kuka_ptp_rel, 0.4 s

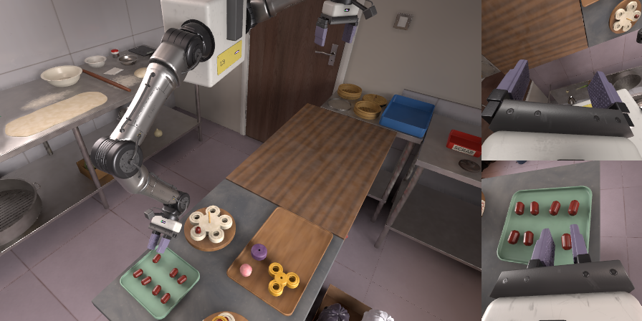R joints -6 65 -76 97 -4 -91 -7, 85 -563 865, 4 -86 -51, -100 -1 -6, 28. L joints 114 16 -86 96 -66 96 40, 449 -8 1462, 0 -2 -100, -68 -74 2, 94. Torso joints 572. Base. Camera 563 -977 1740, -30 71 -64, 91 41 3

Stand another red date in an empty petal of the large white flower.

R: PTP_REL {A1 0.71, A2 -0.82, A3 -0.02, A4 -1.13, A5 1.54, A6 -0.73, A7 -3.00}
